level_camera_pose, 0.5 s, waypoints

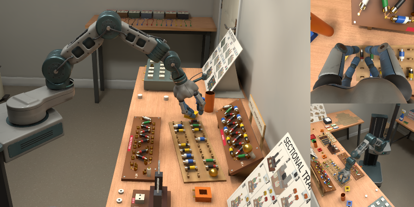R 186 723 1416, 44 90 4, -58 32 -75, 29, tips 0 -24 158, 24 0 157, 0 24 158, -24 0 158. Base. Camera 794, 1 44 90, 100 -1 0
R547681604544590504442532425029t500500500i500500500m500500500r500500500 B500500500

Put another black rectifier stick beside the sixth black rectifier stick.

R548691605545589505445532423028
